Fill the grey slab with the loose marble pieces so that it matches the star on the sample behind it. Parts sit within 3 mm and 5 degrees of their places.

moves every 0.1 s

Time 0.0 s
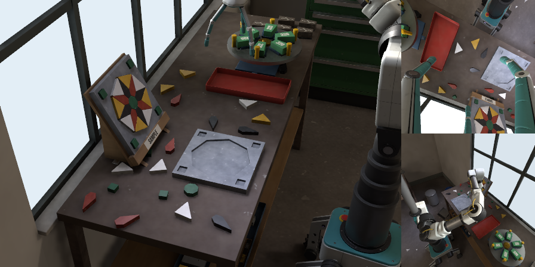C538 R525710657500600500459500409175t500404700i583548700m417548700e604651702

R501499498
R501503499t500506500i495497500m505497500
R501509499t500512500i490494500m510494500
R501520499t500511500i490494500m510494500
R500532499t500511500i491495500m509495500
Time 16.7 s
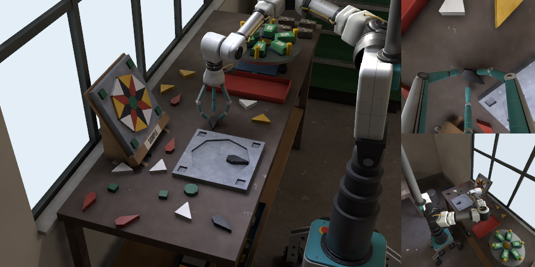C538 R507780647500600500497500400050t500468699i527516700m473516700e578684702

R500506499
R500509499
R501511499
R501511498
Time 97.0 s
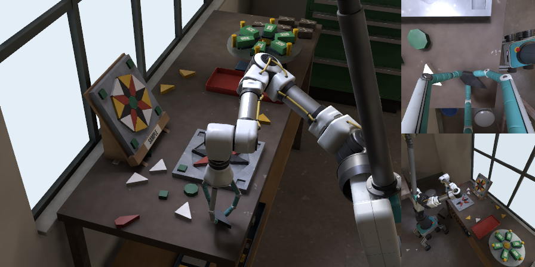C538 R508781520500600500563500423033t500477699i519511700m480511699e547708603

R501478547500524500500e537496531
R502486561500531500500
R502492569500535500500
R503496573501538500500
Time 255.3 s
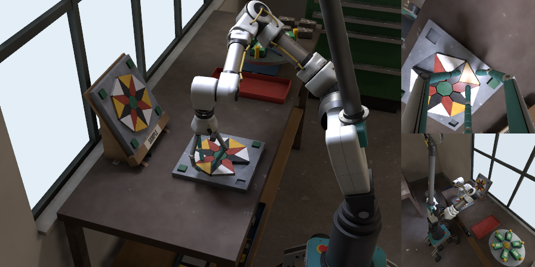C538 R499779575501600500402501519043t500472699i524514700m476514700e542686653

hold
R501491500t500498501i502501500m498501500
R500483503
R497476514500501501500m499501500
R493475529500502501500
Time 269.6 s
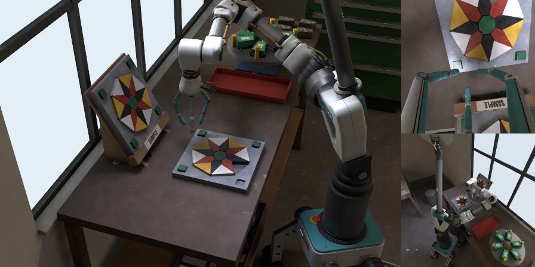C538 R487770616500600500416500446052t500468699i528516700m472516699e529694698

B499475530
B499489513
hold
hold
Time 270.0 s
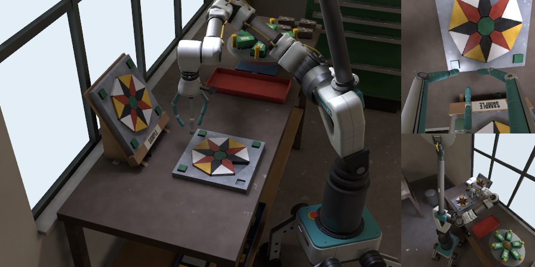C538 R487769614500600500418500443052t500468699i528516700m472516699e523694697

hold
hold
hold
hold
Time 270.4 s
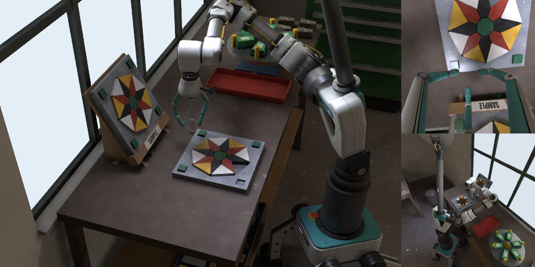C538 R487770614500600500418500443052t500468699i528516700m472516699e523694698

hold
hold
hold
Rm500500501
Rt500512503i497499503m504498504
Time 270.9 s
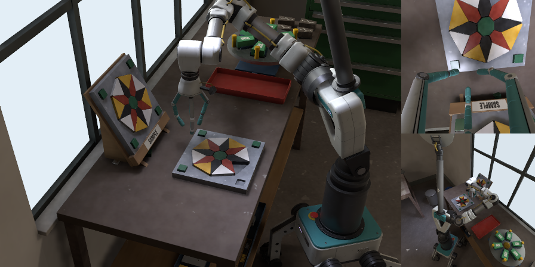C538 R487770614500600500418500443052t500468699i528516700m472516699e523694699

Rt500546503i488496508m511493508
Rt500577493i479493511m522486511
Rt500585475i473490508m522486508
Rt500560472i482493503
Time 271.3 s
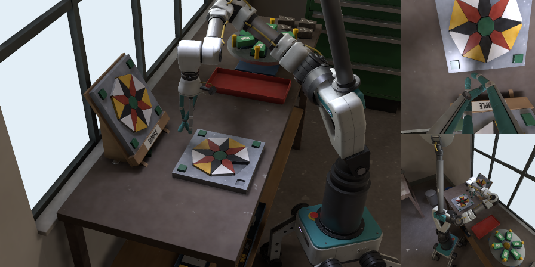C538 R487770614500600500418500443040t500561687i504509713m493503713e523694699

Rt500527483i491497500
Rt500504497
Rt500491506i469480486m529484487
Rt500474516i417445400m585453402
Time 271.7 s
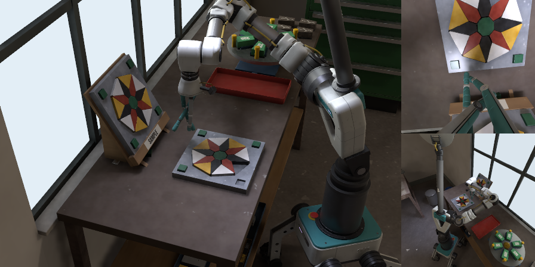C538 R487770614500600500418500443063t500569681i480497704m518484702e523694699

Rt500454523i446460315m557473316
Rt500451520i519506316m485518321
Rt500457518i537530365m455543380
Rt500444526i529526401m462530427
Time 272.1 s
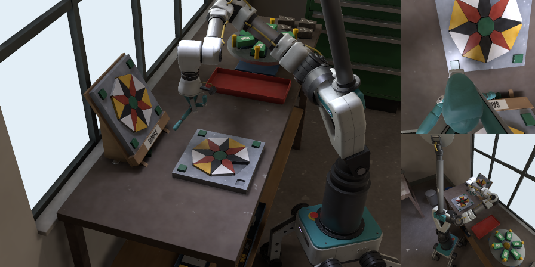C538 R487770614500600500418500443103t500568676i457466592m543473559e523694699

Rt500448526i519524412m479517444
Rt500448527i523525415m480516450
R501498500t500448527i522525416
R498495503500499500500t500446529i517523416m482516451
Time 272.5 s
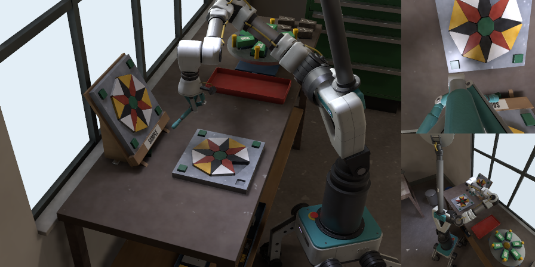C538 R487770614500600500418500443097t500574666i460467588m534480553e523694699

R494491508500497500500i517522418m481516452
R485490518500490500500t500444532i516522419m481516453
R477492529500481500500t500442534m481517453
R470495537500473500500t500442534i517521420
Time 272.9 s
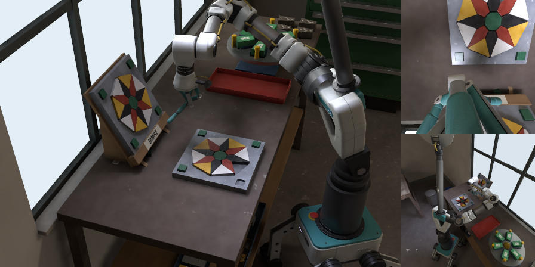C538 R482767620500600500426500433098t500577661i459467588m532481553e524696701

R467496541500468500500t500440536i521523422m481517454e503519519
R467497541500466501500t500442535i521523423e503516516
R469498540500465501500t500434540m481517454
R471499540498465505500t500431543i520520425
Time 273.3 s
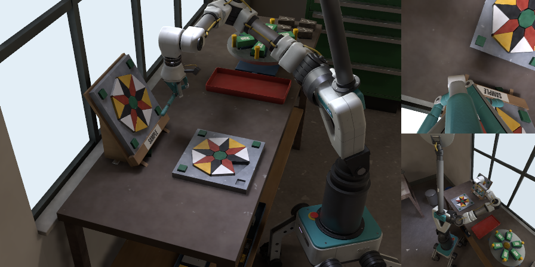C538 R471767633500600499455499411098t500579657i461468587m532481553e525701707

R472499540494465510500t500439539
R474499540491465515500t500437539i519521426
R475499540490465518500t500437540i520520426e528532544
R475499539490465520500t500435542e533531543
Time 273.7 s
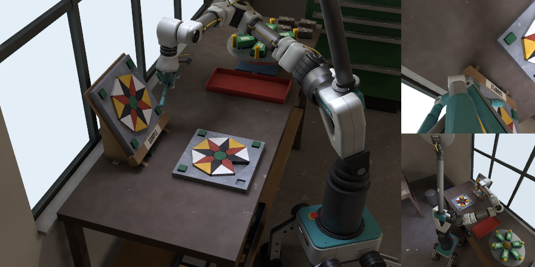C538 R461767645488598487492486401098t500579657i461468587m532481553e531710719

R475500538491466522500i523521424e535530541
R475499538492467524500t500431543i521521423
R474500537493467525500t500440539i520521425
R473500536495468527500t500437539i516519424
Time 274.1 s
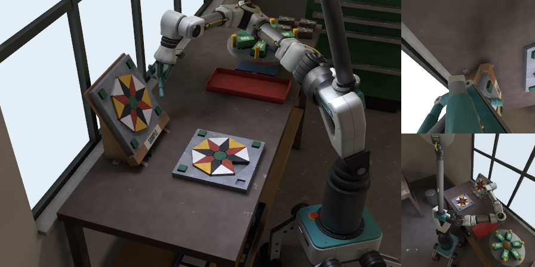C538 R452767656472591470532480407097t500578658i461468586m532481553e542719731

R470501534496469528500t500432541i519519425
R466501530497470529500t500438538i520520426
R462501525498471531500t500437539i522521423
R458502517500473532500t500437541
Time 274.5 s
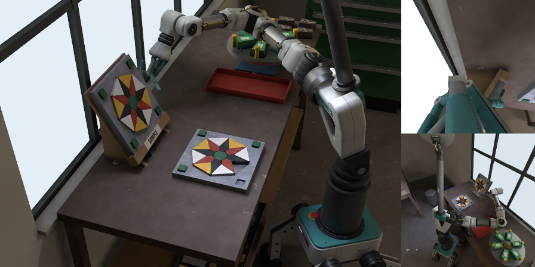C538 R439767664458579455565491424098t500580655i461468586m532482553e550727738

R455502509501474533500t500435543i517519423
R452501500502476534500i516519423
R451502494502478534500t500431542i520520426e486506493
R457504491500483533500t500438539i522521424e488507494
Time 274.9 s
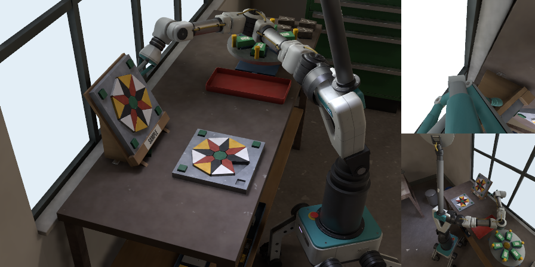C538 R423767663446562443581518444097t500578659i461468586m532482553e550730737

R466505492497488530500t500432541i517519423
R480504495497493521500t500438537
R490502498t500439539i520520426
R497499499499499506500t500433542i522521424
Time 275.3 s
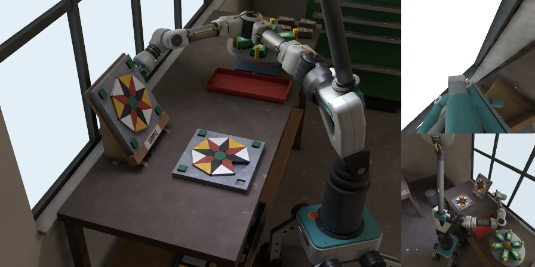C538 R416767662440548437580534450098t500579656i461468586m532482553e548732737

Rt500430544i517519423
Rt500440538
R502499499500500500500t500435540i520520426
Rt500442537i522521424
R500499496504498502500t500437539i517519423
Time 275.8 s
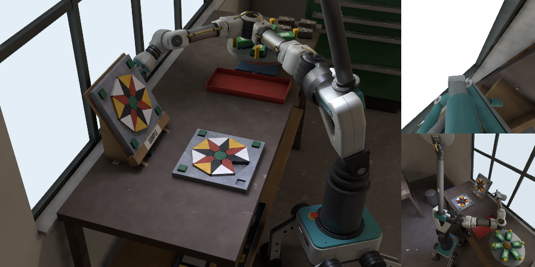C538 R415767662439546436579535450098t500579656i461468586m532482552e548733737

R498499492508497506500t500436540
R495499487513495509500t500438542i520520426
R494500484515493511500t500437542i522521424
R493500482517492512500t500437541i517519423
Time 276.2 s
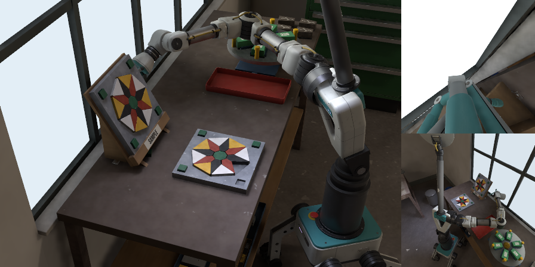C538 R414768659438549438578546458098t500579657i461468586m532482552e546732736

R492501482518492513500t500434542
R492501481518492513500t500431543i520520426
R492501480518492513500t500441538i522521424e486496490
R492501479518492513500t500437538i517519423e485494489
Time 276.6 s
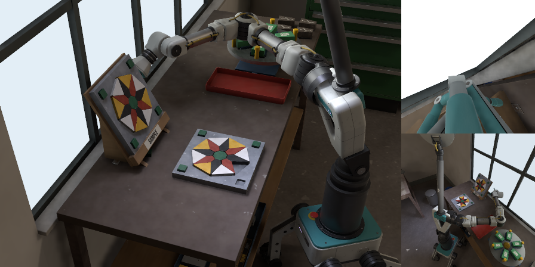C538 R411769654437551442574563475097t500579657i461468586m532482552e542732733

R491502477518493513500t500437540
R489503475513495510500t500435543i520520426
R487504474507498506500i522521424
R487504477498502500500i517519423
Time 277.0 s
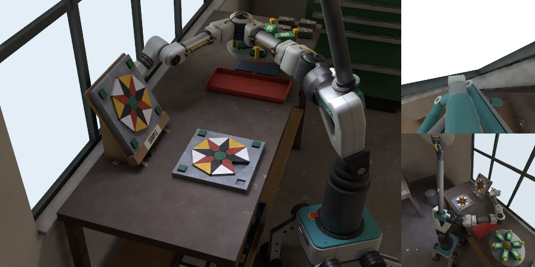C538 R407770647434553446567574491097t500578658i461468586m532482552e537730729

R489503480490506495500t500431542
R492500484485507490500t500438538i520520426
R495499485483507488500t500432540i522521424
R497497486483505486500t500438538i517519423
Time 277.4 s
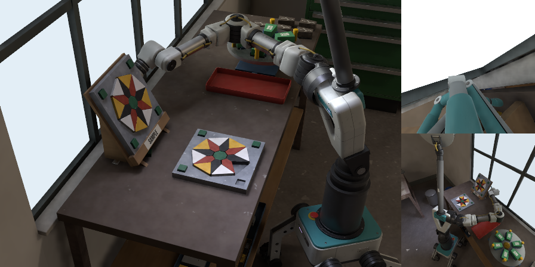C538 R404771641435551444571566478098t500579657i461468586m532482552e533730725

R499497486483504484500t500439539
R499496485484503483500t500436541i520520426
R500496484484502482500i522521424
R501494483485501482500i517519423
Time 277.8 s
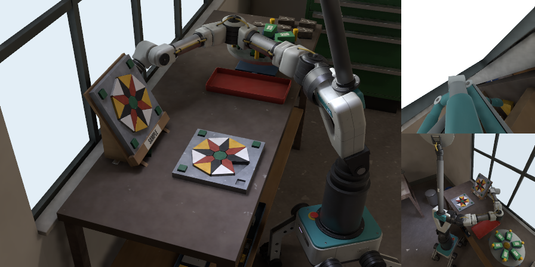C538 R403771637442552437581547464097t500578657i461468586m532482552e529730722

R501493482486500482500t500431542e483500482
R502494482488500484500t500440538i520520426e484500483
R502495483490499487500t500434540i522521424e486499484
R502496488t500431542i517519423e488503488
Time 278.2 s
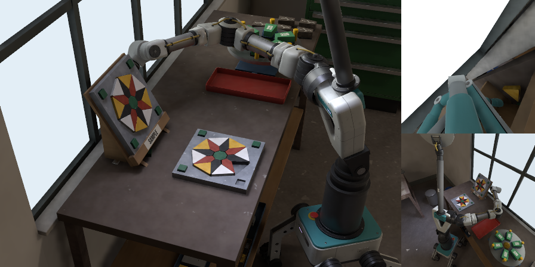C538 R404770631451552430587526459098t500579656i461468586m532482552e525730717

Rt500439539e492503492
R502498497499500498500t500437539i520520426
Rt500439540i522521424
Rt500436542i517519423
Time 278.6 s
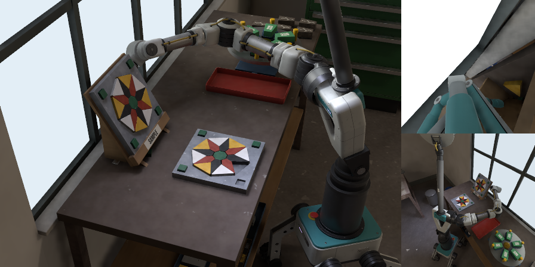C538 R404769629453552428588522459098t500579656i461468586m532482552e524730716

Rt500436542
Rt500433541i520520426
Rt500430543i522521424
Rt500438539i517519423
R502497499t500434540
Rt500442536i520520426
Rt500437539i522521424
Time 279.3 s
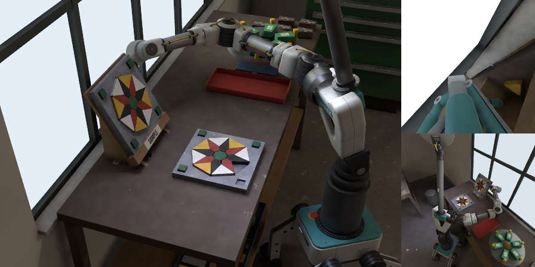C538 R404769629453552428588522458098t500579656i461468586m532482552e524730716

Rt500439540i517519423
Rt500436542
Rt500436542i520520426
Rt500433542i522521424
R502499498499499500500t500430542i517519423
R502500497496498499500t500438538
R503502495492497498500t500432540i520520426
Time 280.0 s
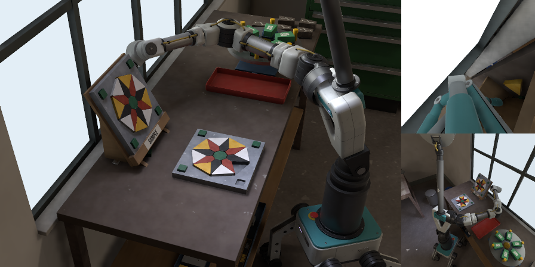C538 R404769629455550427589520459097t500578658i461468586m532482552e524730716

R504503492488496496500t500438538i522521424
R505505490486495495500t500439539i517519423
R505504488484494496500t500436541
R505505487485493496500i520520426
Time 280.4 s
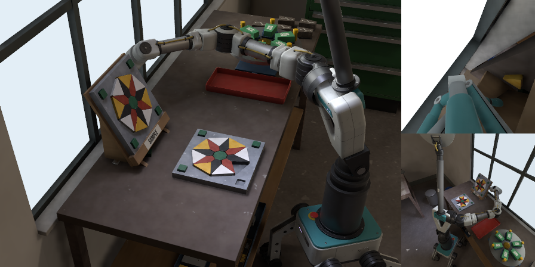C538 R405770626460543419591511461098t500579657i461468586m532482552e522736715

R504504486486493498500t500431543i522521424e489532485
R504504484488492499500t500440538i517519423e488533482
R504504483489492500500t500435540e488531480
R503504484491493501500t500442537i520520426e488526480
